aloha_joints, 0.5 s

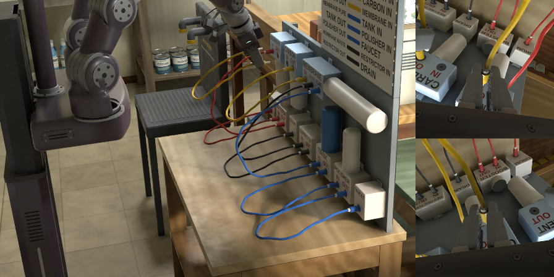R joints -25 28 15 86 5 23 29, 551 51 298, 41 23 -88, 7 96 28, 12. L joints 3 19 20 92 33 28 -22, 560 157 310, 41 -24 -88, -6 96 -29, 12. Torso joints 764. Base. Camera 9 -1786 903, 18 90 -40, 97 -23 -6
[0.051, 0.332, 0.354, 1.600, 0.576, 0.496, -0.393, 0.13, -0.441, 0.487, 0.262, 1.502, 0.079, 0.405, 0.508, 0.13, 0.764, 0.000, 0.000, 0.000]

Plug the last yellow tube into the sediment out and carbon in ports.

[0.063, 0.492, 0.347, 1.429, 0.636, 0.554, -0.503, 0.00, -0.402, 0.664, 0.217, 1.296, 0.206, 0.476, 0.310, 0.00, 0.764, 0.000, 0.000, 0.000]
